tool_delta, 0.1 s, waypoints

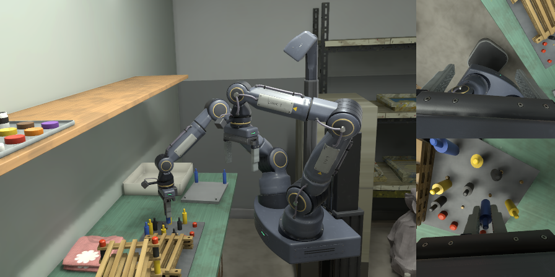R -201 708 1573, 0 100 0, -35 0 94, 18. L 88 383 1211, 0 100 0, -62 0 79, 110. Base. Camera 793, -1 24 97, 100 4 0

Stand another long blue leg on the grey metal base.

R478538451500500500482 L500500500500500501500
